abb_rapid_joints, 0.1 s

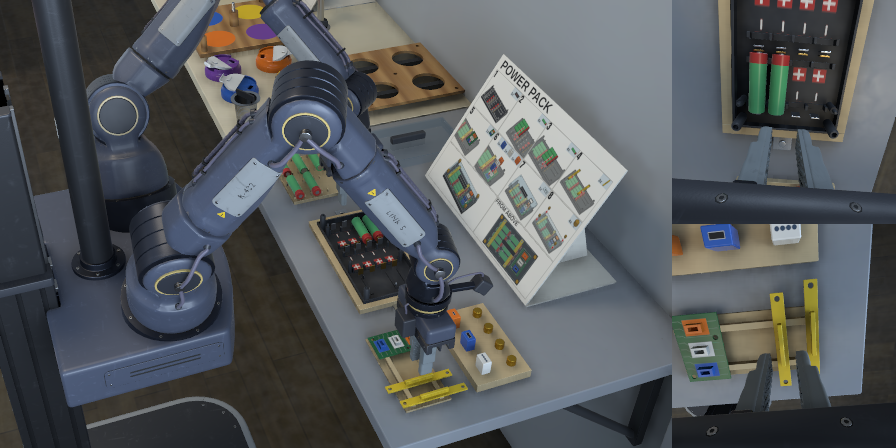R joints 5 30 -22 109 -13 35 -12, 405 -359 67, 0 0 -100, -2 -100 0, 22. L joints -5 48 18 100 -44 49 -39, 461 70 72, 0 -1 -100, -100 1 0, 22. Torso joints 526. Base. Camera -121 -1261 1169, 30 72 -63, 93 -37 2
T_ROB_R: MoveAbsJ [5.5,30.0,-21.8,109.1,-13.1,34.9,-12.5], vmax, fine, tool0;
T_ROB_R: g_MoveTo 21.5;
T_ROB_L: MoveAbsJ [-4.7,47.9,17.8,99.9,-44.3,49.4,-39.2], vmax, fine, tool0;
T_ROB_L: g_MoveTo 21.7;
Set_torso [526.4];
Set_base [0.0,0.0,0.0];

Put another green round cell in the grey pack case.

T_ROB_R: MoveAbsJ [5.5,30.1,-21.7,109.1,-13.1,34.9,-12.5], vmax, fine, tool0;
T_ROB_L: MoveAbsJ [2.4,42.4,16.9,106.0,-45.0,46.3,-44.7], vmax, fine, tool0;
T_ROB_L: g_MoveTo 26.9;
Set_base [0.1,-0.2,0.0];
